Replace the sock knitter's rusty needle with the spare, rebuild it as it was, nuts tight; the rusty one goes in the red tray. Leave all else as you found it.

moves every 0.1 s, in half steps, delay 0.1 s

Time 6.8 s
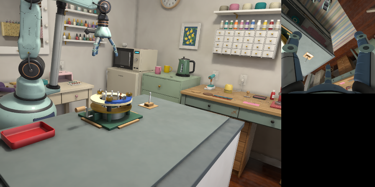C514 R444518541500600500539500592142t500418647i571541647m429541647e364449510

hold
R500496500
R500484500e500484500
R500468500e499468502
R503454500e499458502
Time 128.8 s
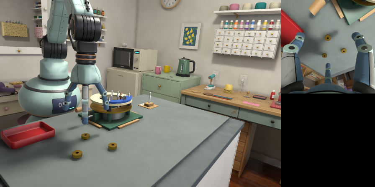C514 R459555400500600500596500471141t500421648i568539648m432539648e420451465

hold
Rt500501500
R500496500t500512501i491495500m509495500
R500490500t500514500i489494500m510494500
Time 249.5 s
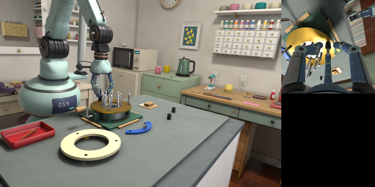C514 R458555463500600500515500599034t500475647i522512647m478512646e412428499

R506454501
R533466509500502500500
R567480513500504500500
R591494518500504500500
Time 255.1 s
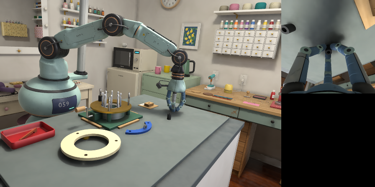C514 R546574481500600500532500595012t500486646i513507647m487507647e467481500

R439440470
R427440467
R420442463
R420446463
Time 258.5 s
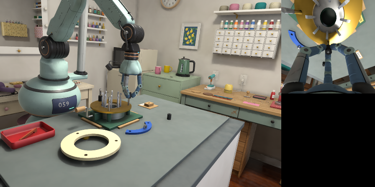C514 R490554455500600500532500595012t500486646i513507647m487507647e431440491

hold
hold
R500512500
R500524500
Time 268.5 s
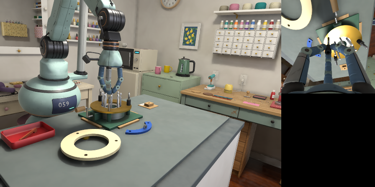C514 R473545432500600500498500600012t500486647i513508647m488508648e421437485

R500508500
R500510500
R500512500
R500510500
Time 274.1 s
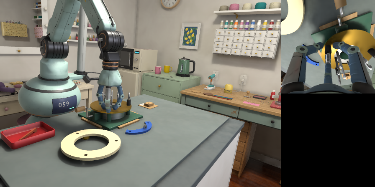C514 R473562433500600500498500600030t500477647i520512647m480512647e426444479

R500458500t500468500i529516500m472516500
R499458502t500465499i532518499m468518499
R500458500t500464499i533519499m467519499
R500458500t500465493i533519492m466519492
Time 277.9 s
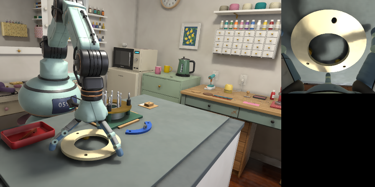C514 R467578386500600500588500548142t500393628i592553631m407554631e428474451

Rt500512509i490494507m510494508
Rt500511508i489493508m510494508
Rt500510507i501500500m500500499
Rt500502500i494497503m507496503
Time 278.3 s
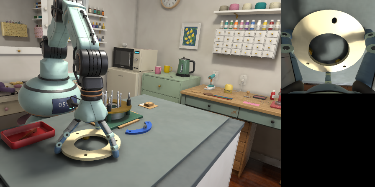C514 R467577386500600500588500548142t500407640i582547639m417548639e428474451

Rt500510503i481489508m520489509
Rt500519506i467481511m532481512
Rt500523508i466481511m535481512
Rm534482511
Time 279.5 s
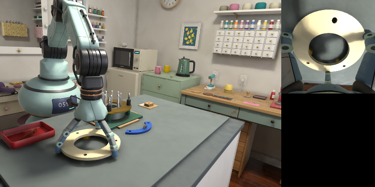C514 R467577386500600500588500548142t500409640i580546640m419545639e428474451

hold
hold
R500494500
R500488500
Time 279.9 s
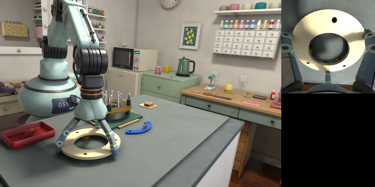C514 R467576386500600500588500548142t500409640i580546640m420545640e427474451

R500484500m534484510
R500480500
R500480500
R500474500
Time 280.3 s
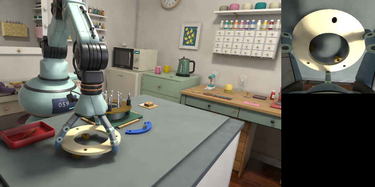C514 R467573386500600500588500548142t500409640i580546639m420546640e427472452

R501450507
R501422516
R503408532
R503406550
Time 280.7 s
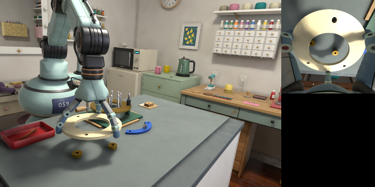C514 R467560388500600500588500548142t500409640i580546639m420546640e426466455

R507416567
R507424580
R508438592
R508450598
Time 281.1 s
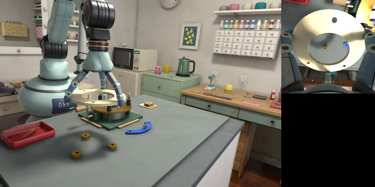C514 R468543403500600499588500548142t500409640i580546639m420546640e423450468

R510462603
R510472608t501521507i465481511
R510484608
R509494610
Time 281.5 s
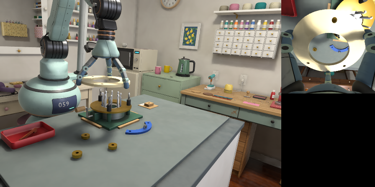C514 R470536426500600499588500548142t500409640i580546640m420546640e419437483

R508514607
R509530596
R507546571
R505552542
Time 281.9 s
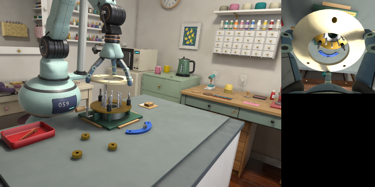C514 R472540448500600499588501548142t500409640i580546640m420546640e416431494

R501542516
R500528504
R500518500
R499514502
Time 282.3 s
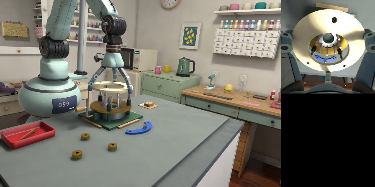C514 R472548451500600500588500548142t500409640i580546640m420546640e419432494

R500508500
R500504500
hold
hold
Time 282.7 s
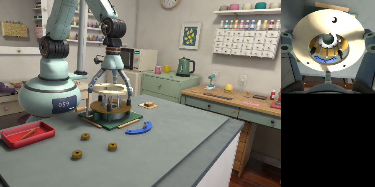C514 R472550451500600500588500548142t500409640i580546640m420546640e419433493

Rt501521507m533484510
Rt501521507
Rt501521507
Rt501521507i464481510
Rt501521508i464481511
R500504500501502498500t501521508
R498508499t502521508
R498508499t502521507
R501506498498500499500t502521507
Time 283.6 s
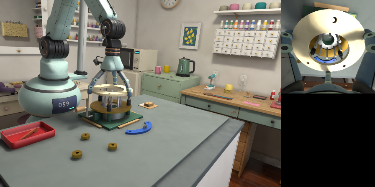C514 R472551451500600500588499547142t500408640i580545640m420546640e420433493

Rt502521507m533485510
R500502500t502521507
R500508500t502521507
R500514500t502521507
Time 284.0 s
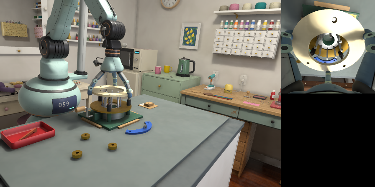C514 R472552451501600500588499547142t500409640i580546640m420546640e420434493

R500512500t502521508
Rt502521508
Rt502521507m532485510
Rt502521507
R500500500t502521507
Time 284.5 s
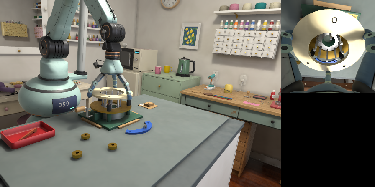C514 R472554451501600500588499547142t500409640i580546640m420546640e421434492

R500510500t502521507
R500522500t502521507
R499526502t502521507
R499524502t502521508
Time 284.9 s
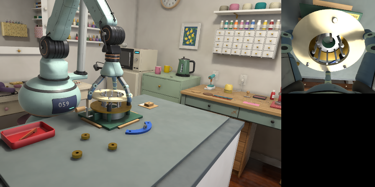C514 R472557451501600500588499547142t500409640i580546640m420546640e422435491

R500514500t502521508
R500506500t502521507
Rt502521507
Rt502521507
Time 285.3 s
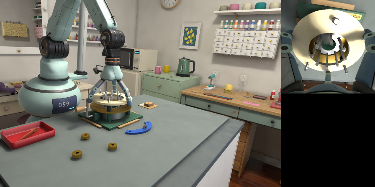C514 R472560451501600500588499547142t500409640i580546640m420546640e424437490

Rt502521507
R500500500t502521507
R500504500t502521507
Rt502521507i463481510
Rt502521508i463481511
Rt502521508
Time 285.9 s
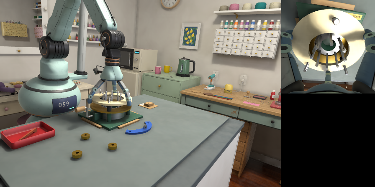C514 R472561451501600500588499547142t500409640i580546640m420546640e424437489

Rt502521508
Rt502516506i473486510m524489509
Rt501505502i491495505m508497504
Rt500499499i501501499m499501499
Rt500497498i502501498m498501498
Rt500495496i504502497m496502497
Rt500483486i513508490m486508490
R500496500t500485488i513508490
R500480500t500491494i509505494m492505494
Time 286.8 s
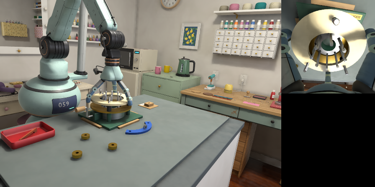C514 R472561451501600500588499547142t500400633i587550635m413550635e424437489

R500462500t500497498i504502497
R500452500i501501499
R500452500
R500452500
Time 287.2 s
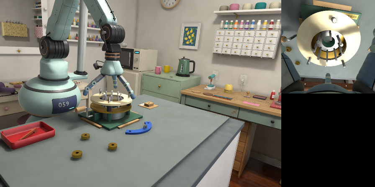C514 R472554451501600499588499547142t500391627i596555629m405555629e421434492

R500456500
R500474500
hold
R501498498
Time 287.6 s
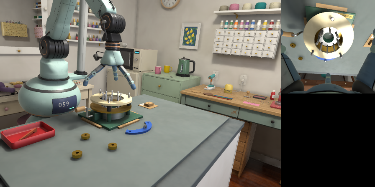C514 R472545451501600499588499547142t500391627i595555629m405555629e417431495

hold
R500500500
Rt500503504i497498503m503499503
Rt500512510i489494509m510494509
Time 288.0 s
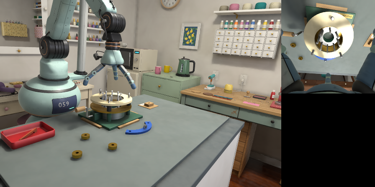C514 R472545451501600500588499547142t500391627i595555629m405555629e417431495

Rt500521516i481489515m519489515
Rt500522515i480488514m520488514
Rt500515509i485492509m515492509
hold
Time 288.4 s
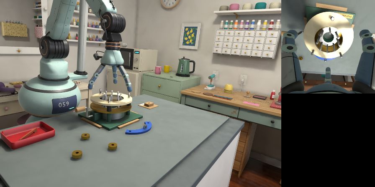C514 R472545451501600500588499547142t500414645i576544644m424544644e417431495

Ri497498502m503498502
hold
Rt500506500i493496500m506496500
R500496500t500512500i489494500m511494500
R503492497500502500500t500511500i490494500m510495500
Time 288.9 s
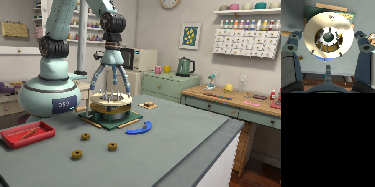C514 R472545451501600500588499547142t500420647i569540647m431540647e417431495

R527484484500518500500t500509500i490494500m509495500
R554480470502534501500t500506500i490494500m509494500
R576482458502540501500t500505500i490494500m509494500
R589490451500542500500t500505500i490494500m509495500
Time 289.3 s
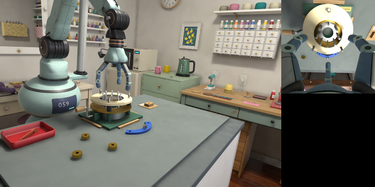C514 R478542448500600500593500536114t500434647i555532647m444533647e420433493

R592498448500542500500t500507500i490494500m510495500
R589502451500540500500t500508500i490494500m510495500
R590504449499542497500t500509500i490494497m510494500
R584510451499540497500t500509500i490494493m510494495
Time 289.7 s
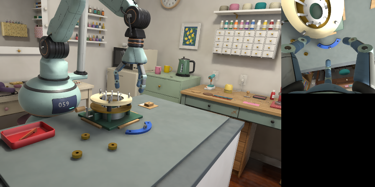C514 R497541437499600500600501505090t500442647i543525647m455526647e433445484

R573516456498542499500t500508500i489494488m510494491
R554522470498538499500t500508500i489494489m511494487
R530530483499524497500t500511493i496498494m510494490
R510534493t500512490i497498498m503498495
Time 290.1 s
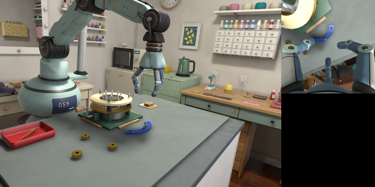C514 R512544428499600500597501475061t500452647i528516635m469518638e444460477

R501534498t500512488i498499499m503498498
R500536500500500500500t500510493i500500499
R500538500t500507499i492496495m510494495
R500536500t500496503i499499500m501500500
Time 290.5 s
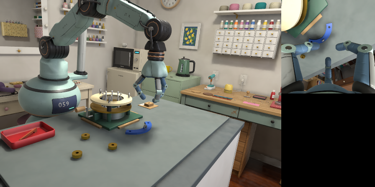C514 R514552427500600500596500471044t500468634i526515633m475515633e446464476

R499536502t500499498
R500536500t500501496m496502502
R500536500t500502498i499499500m500499500
R500536500t500508496i488493493m512493493
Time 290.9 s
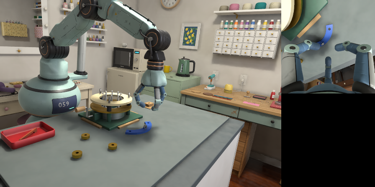C514 R514560428500600500596500471041t500469633i524514633m476514632e448467475

R500536500t500502499i500501500m499501500
R500536500
R500534500t500498501
R500532500t500499501
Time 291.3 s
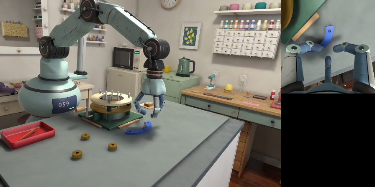C514 R514567427500600500596500471035t500473632i521513631m478513631e449470474

R500522500
hold
Ri501500500
hold
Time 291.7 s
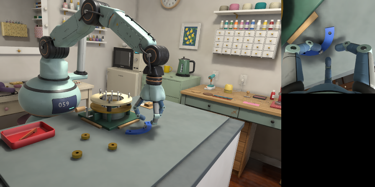C514 R514572427500600500596500471040t500472633i524514632m475514632e450473473

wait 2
R498506504500498500500
R497514505
R497520505
R499524502
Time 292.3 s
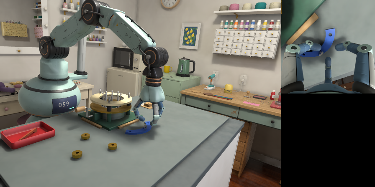C514 R514574428500600500596500472041t500472633i525514632m475514632e450473473

R500528500
R500528500
R500518500
R500510500
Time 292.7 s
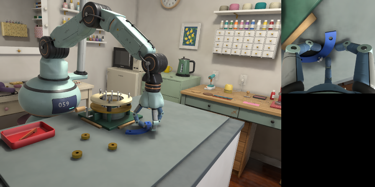C514 R513579428500600500596500472041t500472633i525514632m475514632e451475472

R500506500
hold
R500502500
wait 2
Rt500505500i496498500m504498500
hold
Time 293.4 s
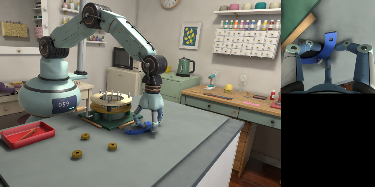C514 R513580428500600500596500472041t500472632i525514632m476514632e452476472

Ri496498500m504498500
Rt500503500i496498500m504498500
Ri496498500m504498500
Rt500498500i496498500m504497500
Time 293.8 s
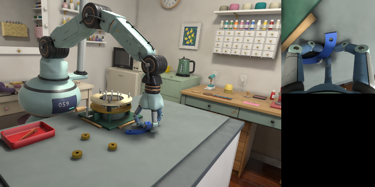C514 R513580428500600500596500472030t500477632i520512632m480512632e452476472

Ri496497500m499500500
Ri496497500
Ri496497500
Ri496498501
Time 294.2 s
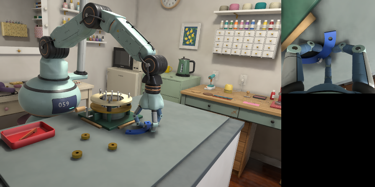C514 R514580428500600500596500472027t500475632i515509632m481511632e452476472

Ri496498500
Rt500502500i499499499m501499500
Rt500505499i497498497m504498498
Rt500506498i495497496m506496497
hold
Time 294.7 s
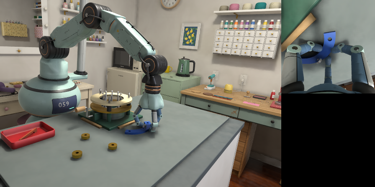C514 R513580428500600500596500472025t500476632i513508632m481511632e452476472

Rt500506498i495495497m505497498
R501496498m504497498
R501494498
R500492500i497495497
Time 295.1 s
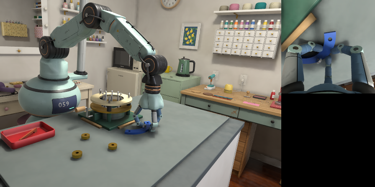C514 R513580428500600500596500472022t500477632i511509632m484510631e452476472

Rt500505498i498495498m502498499
R500496500t500504498i499495498m501498499
R500498500
hold
